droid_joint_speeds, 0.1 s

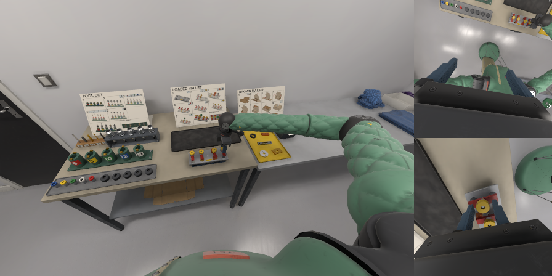R joints 68 51 -88 115 -110 82 -21, 666 -209 97, 1 0 -100, -100 7 -1, 40. L joints 161 53 -105 111 -34 113 -116, 420 262 870, 0 0 -100, 0 -100 0, 110. Torso joints 828. Base. Head -10 45. Camera 142 -14 739, 69 -12 -71, -17 -98 0

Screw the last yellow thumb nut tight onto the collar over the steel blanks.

[0.20, 0.00, -0.25, 0.00, 0.07, -0.14, -2.02, 0.64, 0.00, 0.00, 0.00, 0.00, 0.00, 0.00, 0.00, 0.00, 0.002, 0.000, 0.000, 0.00, 0.00, 0.00]
